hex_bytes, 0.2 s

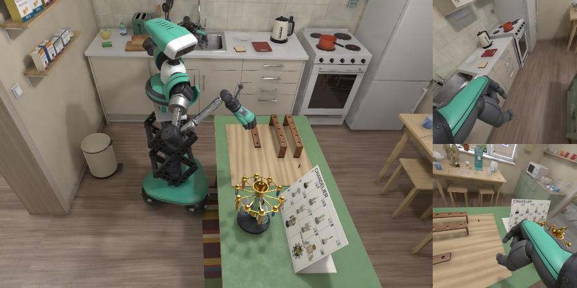R 204 923 1152, 19 94 28, 82 1 -58, 15, tips 15 26 124, 15 69 125, 6 43 74, -10 40 66, -21 39 60. L -58 898 2036, 19 97 -18, -68 0 -73, 16, tips 15 -25 124, 15 -69 126, 6 -43 74, -10 -40 66, -22 -39 59. Base. Camera 1278, 3 68 73, 100 -4 0

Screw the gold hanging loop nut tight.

9AB6E383187D789665D6B800800800800800800800800800800800800800800800800800800800800800D4D800800800800800800800800800800800800800800800800800800
